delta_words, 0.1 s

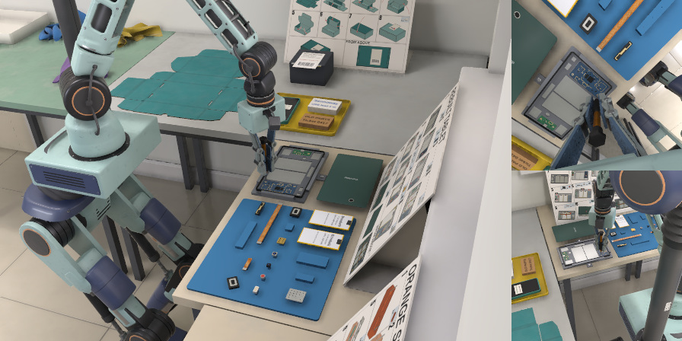R -38 799 1176, -1 100 4, -82 1 -58, 11. Base. Camera 1642, -4 57 82, 100 8 0

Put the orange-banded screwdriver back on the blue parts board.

R left 1 tipaway 0 close 5
